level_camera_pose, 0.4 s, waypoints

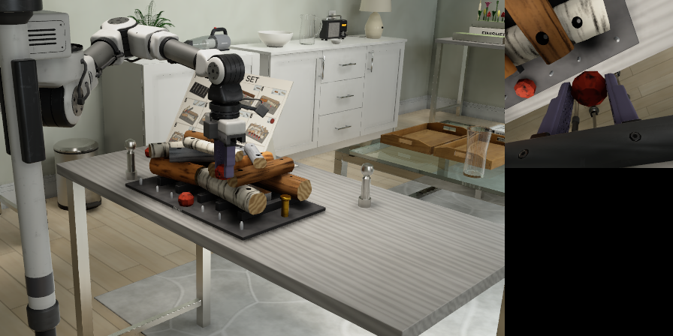R -54 425 1330, -1 100 0, 48 0 -88, 37. Base. Camera 565, 1 30 95, 100 -2 0
R487606583499600500548500412037 B500500500

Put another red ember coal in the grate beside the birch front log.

R487612582500600500548500412027
